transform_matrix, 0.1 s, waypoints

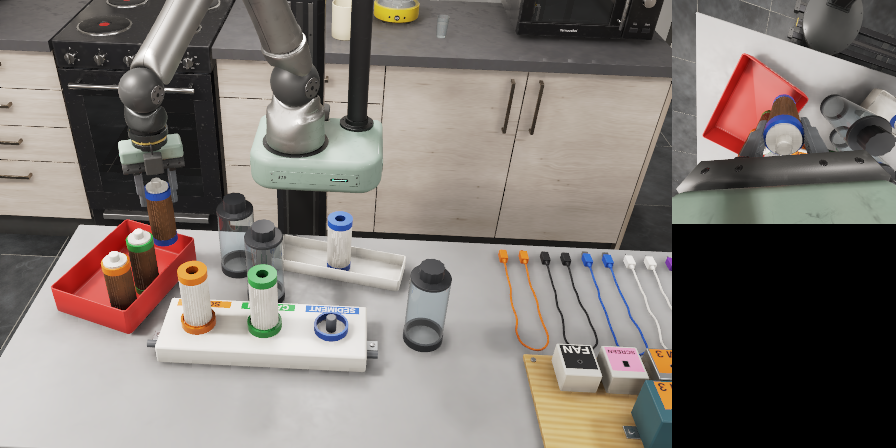R 455 -222 176, 0 0 -100, -36 93 0, 46. Base. Camera 1514 161 911, -81 -3 -59, -5 100 2
matrix: -0.932 -0.363 0.000 0.455 -0.363 0.932 0.001 -0.222 -0.001 0.001 -1.000 0.176; gripper: 0.046
base: 0.000 0.000 0.000

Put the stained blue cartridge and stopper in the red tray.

matrix: -0.936 -0.351 0.001 0.456 -0.351 0.936 0.001 -0.222 -0.001 0.001 -1.000 0.175; gripper: 0.042
base: 0.000 -0.001 0.000
